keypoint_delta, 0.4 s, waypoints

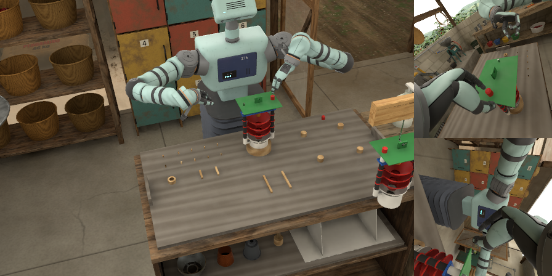R -67 1015 1538, 73 63 27, -28 -8 96, 7, tips 12 25 104, 13 53 106, 5 36 62. L 204 999 1575, -22 97 14, 53 0 85, 20, tips 13 -18 104, 13 -64 106, 6 -36 62. Base. Camera 1306, -5 62 79, 100 8 0

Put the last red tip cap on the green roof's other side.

R501500501501500496498499505t500500500i500500500m500501500 L614587557513500504505500521t500501500i500504499m500500500 B500500500
